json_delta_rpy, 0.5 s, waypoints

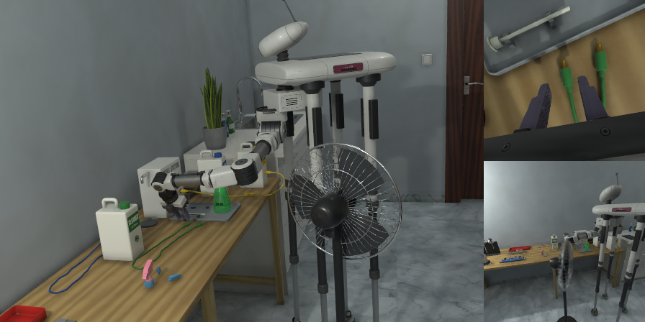R 681 -7 51, -36 -34 -87, -70 72 1, 36. Base. Camera 946 1981 786, -26 -93 -25, -95 29 -9

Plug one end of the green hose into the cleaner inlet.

{"arm": {"position": {"x": -10.0, "y": -5.3, "z": -34.0}, "rotation": {"roll": 0.1, "pitch": 0.1, "yaw": 0.2}}, "base": {"forward": 0.1, "left": -0.3, "turn_left": 0.0}}
